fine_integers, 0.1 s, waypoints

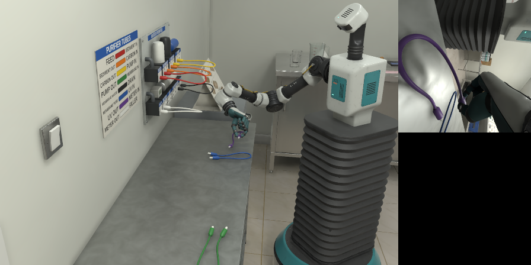R 451 -236 884, 48 62 -62, -79 61 -1, 2, tips 15 35 123, 16 59 124, 7 45 63, -10 43 56, -22 42 51. Base. Camera 1415 1257 1668, -41 -82 -40, -90 45 0
45113,-23566,88376,-10167,20433,4794,194,1516,3470,12285,1598,5856,12357,681,4472,6292,-1039,4329,5571,-2200,4153,5104,0,0,0

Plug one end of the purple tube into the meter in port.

46542,-26392,90831,-8852,21810,2974,0,2077,6774,10646,2300,2683,10582,677,4473,6283,-1061,4362,5545,-2160,4148,5105,-5,0,3
